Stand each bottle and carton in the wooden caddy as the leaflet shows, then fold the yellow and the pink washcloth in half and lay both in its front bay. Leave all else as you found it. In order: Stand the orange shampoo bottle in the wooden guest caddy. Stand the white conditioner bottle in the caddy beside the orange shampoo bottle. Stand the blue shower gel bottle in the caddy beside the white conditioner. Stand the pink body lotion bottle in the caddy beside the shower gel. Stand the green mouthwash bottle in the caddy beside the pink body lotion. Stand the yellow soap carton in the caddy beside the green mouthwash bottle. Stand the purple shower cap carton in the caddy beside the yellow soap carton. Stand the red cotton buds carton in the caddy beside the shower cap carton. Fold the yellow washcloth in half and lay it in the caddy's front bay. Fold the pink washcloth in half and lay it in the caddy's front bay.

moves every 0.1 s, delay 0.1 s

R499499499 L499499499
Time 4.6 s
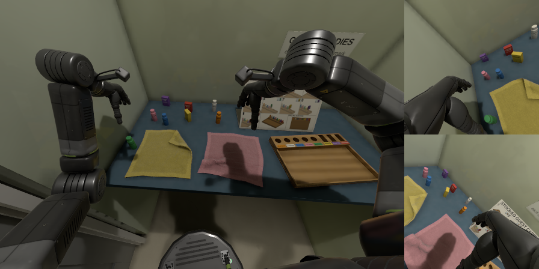C547 R536568339500600500485500599096t515488623i521606624m504606625r487607622l472604602e611549297 L425578355500600500515500401096t515512623i521394624m504394625r487393622l472396602e416592288 E491543

R500496499 L500496499
R500491498e499495499 L500490498e500492499
R500483498501500500500e498488498 L500483498501500500500e500483497
R499476498e498482497 L499475498e500475495
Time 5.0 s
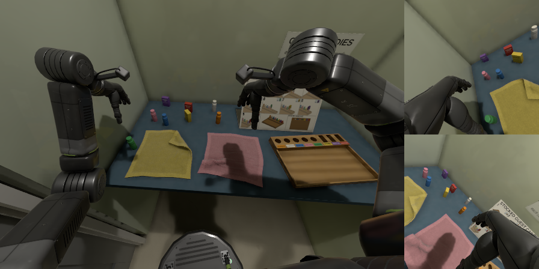C547 R536568339500600500485500599096t515488623i521606624m504606625r487607622l472604602e611550297 L425577355500600500515500401096t515512623i521394624m504394625r487393622l472396602e416593289 E491543

R499470498e497477498 L499471498e501471496
R499469498e496476498 L499469498e501469498
R499472499e497477498 L500473499e501471497
R500476499e499478497 L500477500e501474496
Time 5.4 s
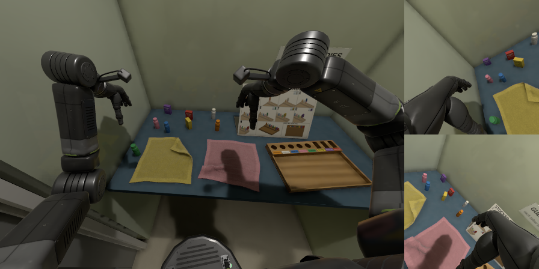C545 R536567344500600500485500599096t515488623i521606624m504606625r487607622l472604602e609551301 L424576359500600500515500401096t515512623i521394624m504394625r487393622l472396602e416590292 E491543

R500477499e499477497 L500478500e501475496
R500477499e499477497 L499477499e501475497
R499477499e499478498 L500476499e501475497
R499476500e499477498 L499476499e501474497
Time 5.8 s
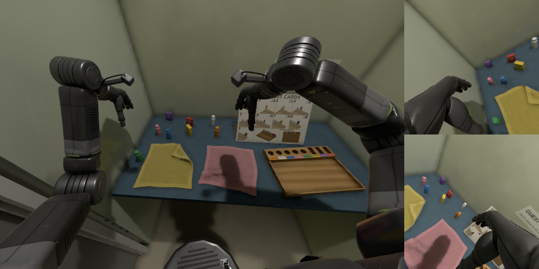C544 R535568346500600500485500599096t515488623i521606624m504606625r487607622l472604602e609553302 L424577362500600500515500401096t515512623i521394624m504394625r487393622l472396602e416592293 E491543

R499475500e499476499 L500476499e501474497
R499474499e499475499 L499475499e500474498
R499476499e499477499 L499477499e500475498
R499479499e500479499 L499479499e500477498
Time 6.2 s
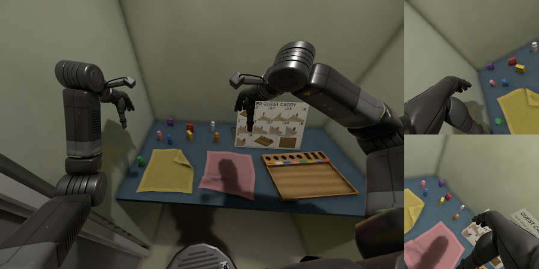C543 R535569348500600500485500599096t515488623i521606624m504606625r487607622l472604602e608553303 L424578364500600500515500401096t515512623i521394624m504394625r487393622l472396602e416591294 E491543

R500483499e500481499 L500483499e500481497
R500490498 L500490499e500488498
hold
hold
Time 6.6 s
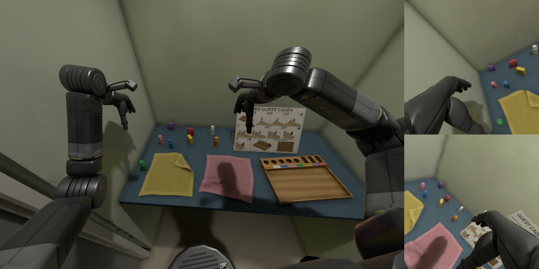C542 R535571349500600500485500599096t515488623i521606624m504606625r487607622l472604602e608554303 L424580365500600500515500401096t515512623i521394624m504394625r487393622l472396602e416592293 E491543

R499498499 L499498498500500500500
hold
hold
hold
Lr500503501
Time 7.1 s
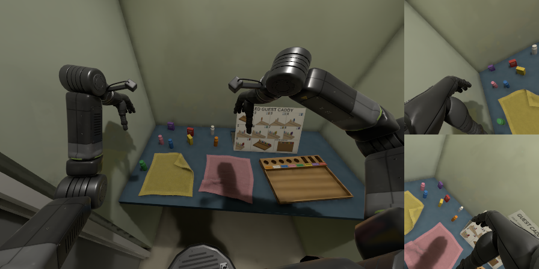C542 R535571349500600500485500599096t515488623i521606624m504606625r487607622l472604602e608554303 L423580364500600500515500401096t515512623i521394624m504394625r487393622l472396602e415592293 E491543

Li501500500m501500500r500525500l501510505
Li502500500m502500500r501555484l504540505
Li502500500r502558458l507562483
Lr502536448l506550456
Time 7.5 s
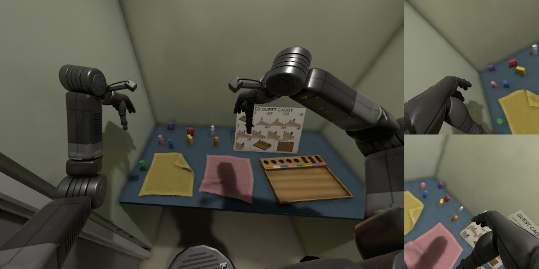C542 R535571349500600500485500599096t515488623i521606624m504606625r487607622l472604602e608554303 L423580364500600500515500401096t515512623i523395624m505394625r488438613l475425609e415592293 E491543

Lr501511463l503522457
Ll500501478
Ll500500494
Ll501500498
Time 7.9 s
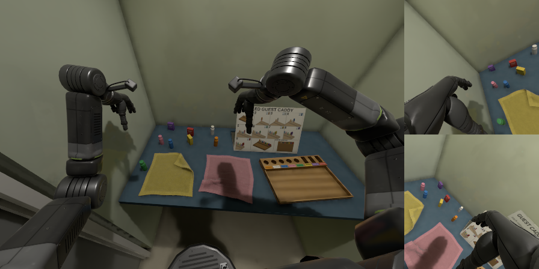C542 R535571349500600500485500599096t515488623i521606624m504606625r487607622l472604602e608554303 L423580364500600500515500401096t515512623i523394624m506394625r490460567l478462563e415592293 E491543

Rr500498500 Ll501500498
Ri501500500m501500500r500475500l501490505 Ll501500498
Ri502500500m502500500r501445484l504460505 Ll500500498
Ri502500500r502442458l507438483
Rr502464448l506450456
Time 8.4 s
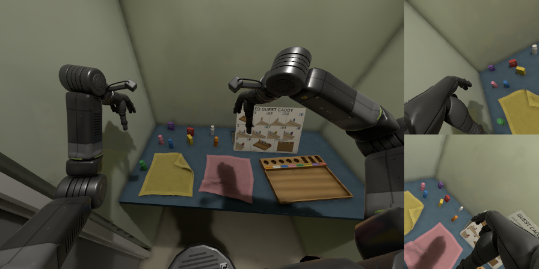C542 R535571349500600500485500599096t515488623i523605624m506606625r488551603l476560605e608554303 L423580364500600500515500401096t515512623i523394624m506394625r490460566l479462560e415592293 E491543

Rr501488467l503478457
Rr501499489l500499478
Rr501500498l500500494
Rr500500498l501500498 B500499499
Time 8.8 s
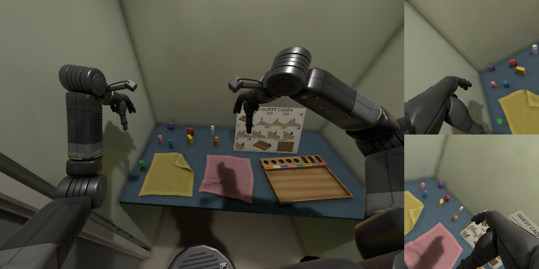C542 R535571349500600500485500599096t515488623i523606624m506606625r490540570l479539564e608554303 L423580364500600500515500401096t515512623i523394624m506394625r490460566l479462560e415592293 E491543

Rr500500496l500500496 B503491493
Rr500500498l500500498 B508478483
R504500500499500500500r500500498l500500498 B513464472
R509501503r500501499 B517453464
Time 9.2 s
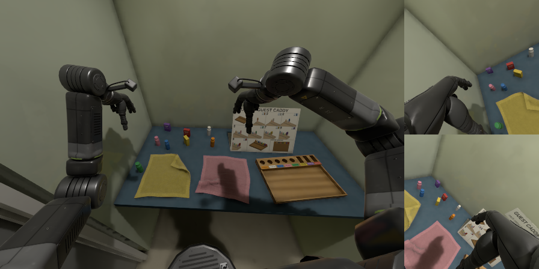C542 R536570349501600501485499599096t515488623i523606624m506606625r490540567l479539560e609554305 L424580365501600501515500401096t515512623i523394624m506394625r490460566l479462560e416592293 E491543

B519447460
B519447460
B516452463
B513462470
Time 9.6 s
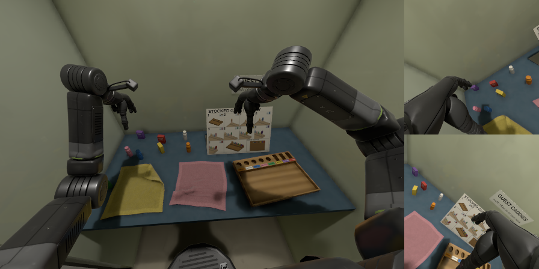C543 R535571348500600499485501599096t515488623i523606624m506606625r490540566l479539560e603554302 L423580364500600500515500401096t515512623i523394624m506394625r490460566l479462560e411592289 E491543

B508476481
L494499495500500499500
L494500498
hold
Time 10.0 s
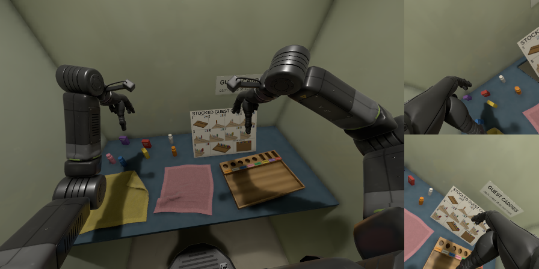C543 R533570348500600500485500599096t515488623i523606624m506606625r490540566l479539560e605553303 L422580364500600500515500401096t515512623i523394624m506394625r490460566l479462560e413592292 E491543

L499499500
hold
hold
hold
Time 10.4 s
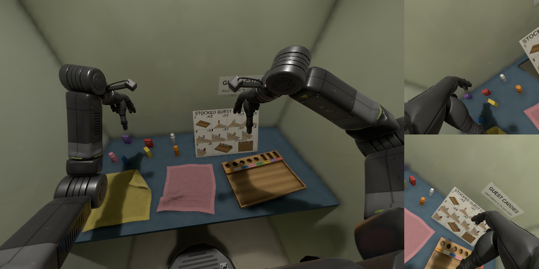C542 R535570349500600499485501599096t515488623i523606624m506606625r490540566l479539560e608554303 L424580365500600500515500401096t515512623i523394624m506394625r490460566l479462560e416591293 E491543

hold
hold
hold
hold
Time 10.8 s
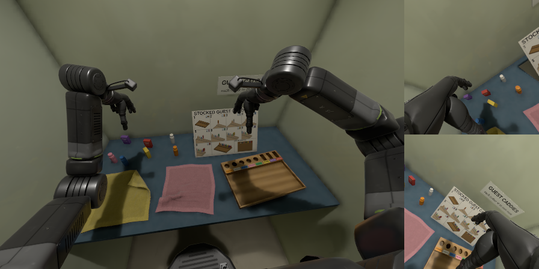C542 R535570349500600499485501599096t515488623i523606624m506606625r490540566l479539560e608554303 L423580364500600500515500401096t515512623i523394624m506394625r490460566l479462560e416592293 E491543

R498499499i500498501 Li500502501
R490499496499500504500t500506501i500491501m500494500 L500502499t500494501i500509501m500506500
R477500493498500508500t500511501i500486501m500488500 L498505498t500489501i500514501m500512500
R462500487496499513500t500512501i501488500m500488500 L497507497t500488501i501512500m500512500
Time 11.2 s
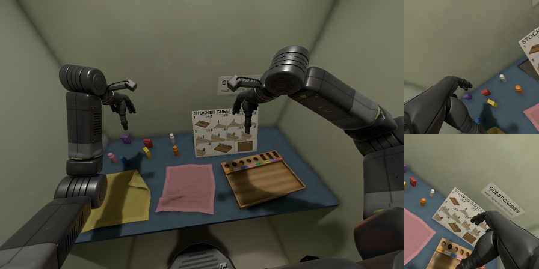C542 R533570348497600499485501599094t515492624i523598626m506603625r490540566l479539560e607554304 L423580364500600500515500401094t515508624i523402626m506398625r490460566l479462560e415592293 E491543

R450499482494499517500t500513500i501490500m500488500 L496507496500501500500t500487500i501510500m500512500
R446498478492499519500t500512500i500489500m500488500 L497508497t500488500i500504500m500512500
R448497476490500520500t500513500i500490500m500488500 L497508497t500494500i500504500m500505500
R452496475489500520500t500505500i500499500m500498500 L497510497t500496500i500504500m500504500
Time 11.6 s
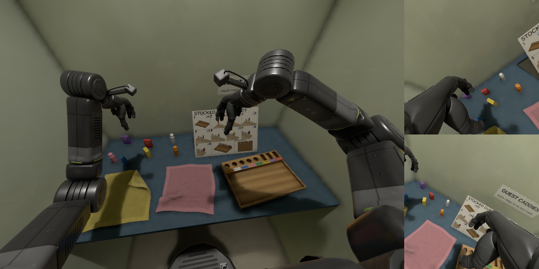C542 R514570341476597491484506598062t515508624i524583626m506586625r490540566l479539560e601556309 L423584364500600499514499401064t515493624i524413626m506414625r490460566l479462560e415594291 E491543

R455495473488500519500t501516499i499494500m500493499r500500498l500501498 L497511496500501500500t500492500i500504500m500503500r500500499l500499499
R459494473487500518500t500502500i500498500m501497500r500499500l500501500 L497512496t500499500i500501500m500502500r501500500
R461493472486500517500t500509499i500493499m500493499r500500499l500500499 L496512496t500494500i500503500m500504500r500500499
R464491472485500516500t499495500i500501499m500500501r500500501l500500501 L496513496500501500500t500502500i500500499m501500500r500499500
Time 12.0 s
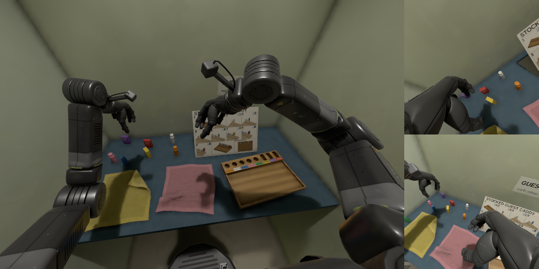C542 R497568331454585476481517597046t515518624i523578626m506579625r490540565l479539559e594561313 L421588363500600499513499401057t515488624i524416626m506416625r490460566l478461559e414597289 E491543

R467490472485500516500i500502500m500501500 L496514496t500502500i500500499
R470489472484500515500 L497514496500501500500i500499500r500500501
R473489472484500515500 L497514496501501500500
R476487472483500514500 L497513496
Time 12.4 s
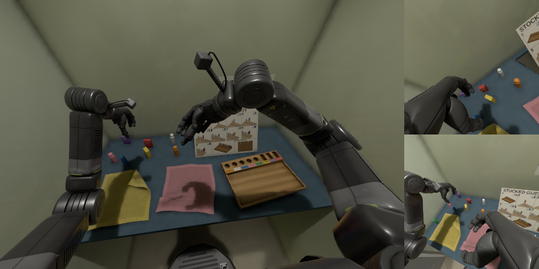C542 R484564321438568461476532592050t515515624i524579625m506579625r490540566l478539559e587565316 L420594362500600499512499401057t515489624i524417625m507417625r490460566l478461559e413601286 E491543

R478487473482500514500 L497514496500501500500
R480485474482500513500 L497514496500501500500
R483486475482499512500 L497514496500501500500
R485484476482499511500 L496514496500501500500
